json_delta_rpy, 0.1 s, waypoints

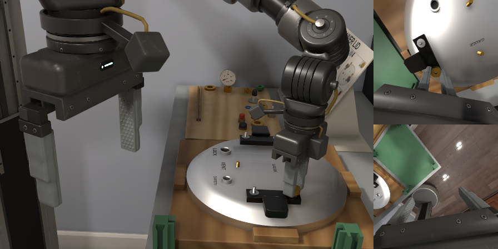R 502 -329 336, 0 0 -100, 0 -100 0, 110. L 598 95 106, 0 0 -100, 19 98 0, 23. Base. Camera 777 -625 567, -45 78 -43, 86 50 2

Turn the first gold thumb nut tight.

{"right": {"position": {"x": -0.3, "y": -1.0, "z": 0.1}}, "left": {"position": {"x": 0.4, "y": -1.0, "z": -0.5}, "rotation": {"roll": 0.0, "pitch": 0.0, "yaw": -17.2}, "grip": 0.13}, "base": {"forward": 0.1, "left": 0.1, "turn_left": 0.0}}
